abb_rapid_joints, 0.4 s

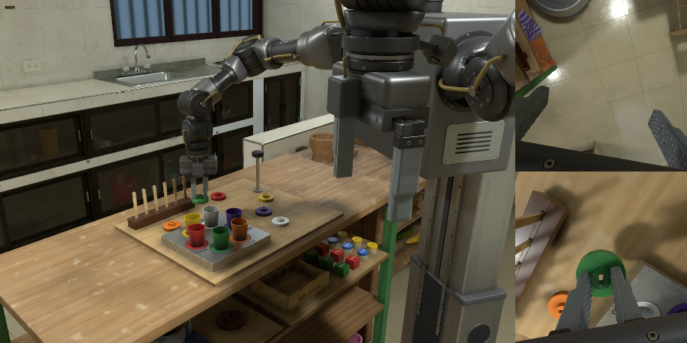R joints 73 69 -106 91 -58 -7 35, 415 -541 92, 0 0 -100, -97 24 0, 22. L joints -11 136 18 124 -63 37 145, 381 422 490, 0 0 -100, 0 100 0, 110. Torso joints 932. Base. Camera 618 836 677, -26 -90 -35, -96 27 0
T_ROB_R: MoveAbsJ [73.3,68.7,-106.1,90.5,-58.2,-6.5,34.9], vmax, fine, tool0;
T_ROB_R: g_MoveTo 22.1;
T_ROB_L: MoveAbsJ [-11.0,135.9,18.5,123.8,-62.9,37.3,145.5], vmax, fine, tool0;
T_ROB_L: g_MoveTo 110.0;
Set_torso [932.5];
Set_base [0.0,0.0,0.0];

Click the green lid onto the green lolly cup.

T_ROB_R: MoveAbsJ [77.8,65.2,-104.3,106.8,-67.1,-11.7,66.3], vmax, fine, tool0;
T_ROB_R: g_MoveTo 12.9;
T_ROB_L: MoveAbsJ [-10.9,136.0,18.5,123.7,-62.9,37.5,145.4], vmax, fine, tool0;
Set_torso [931.3];
Set_base [0.2,0.0,0.0];
